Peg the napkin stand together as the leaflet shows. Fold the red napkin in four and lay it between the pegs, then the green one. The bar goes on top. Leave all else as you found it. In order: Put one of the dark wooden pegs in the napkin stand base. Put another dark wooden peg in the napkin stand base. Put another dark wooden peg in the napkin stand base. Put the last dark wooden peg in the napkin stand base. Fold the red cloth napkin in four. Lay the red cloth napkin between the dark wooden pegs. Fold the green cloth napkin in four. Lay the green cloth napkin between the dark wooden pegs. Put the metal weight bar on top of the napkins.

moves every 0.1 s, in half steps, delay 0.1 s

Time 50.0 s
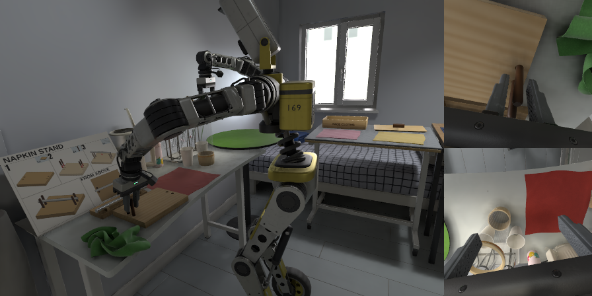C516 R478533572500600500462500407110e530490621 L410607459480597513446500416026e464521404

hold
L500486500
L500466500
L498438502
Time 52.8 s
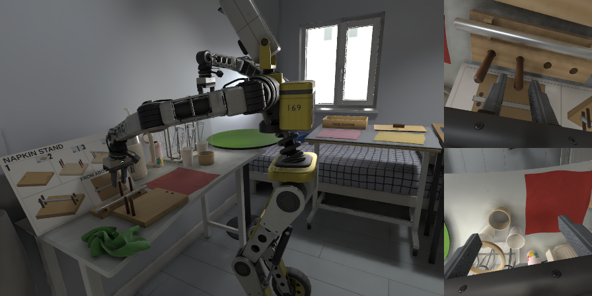C516 R478533572500600500462500407110e530490621 L383603502480597513446500416032e444527449

L500520500
hold
hold
L500500500500500500468
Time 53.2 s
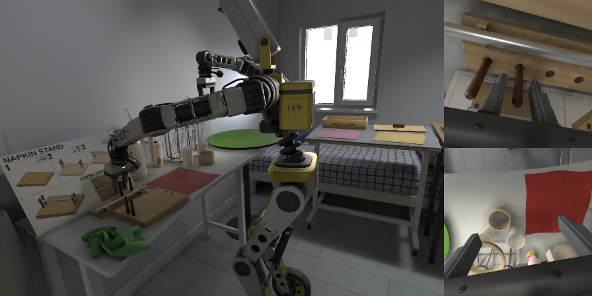C516 R478533572500600500462500407110e530490621 L383607502480597513446500416032e445528450

hold
hold
hold
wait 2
L500482500
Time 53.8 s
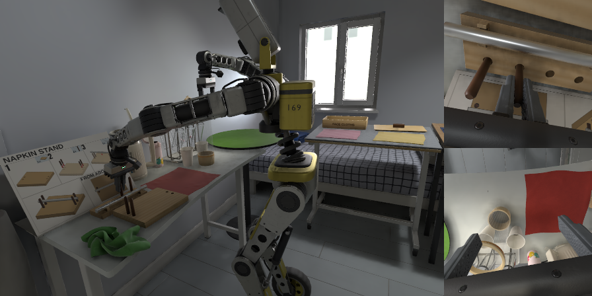C516 R478533572500600500462500407110e530490621 L383607502480597513446500416011e445528450

L502460500
L510434500
L526426503
L556446504e507458450
